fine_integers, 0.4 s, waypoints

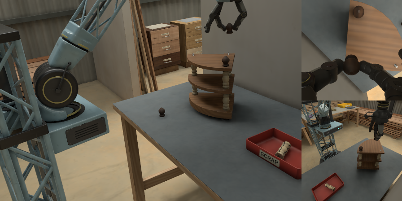R 853 -47 408, 0 0 -100, -66 75 0, 25, tips 0 -26 175, 30 94 177, 0 22 177, -30 103 174. Base. Camera -215 -1014 684, 49 78 -39, 82 -57 -10
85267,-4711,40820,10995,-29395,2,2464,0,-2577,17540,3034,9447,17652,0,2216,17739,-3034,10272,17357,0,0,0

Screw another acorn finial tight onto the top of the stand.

88992,-948,36534,20273,-23996,-28,1004,0,-769,16878,3034,9435,17660,0,-542,16559,-3034,10784,17004,27,0,3
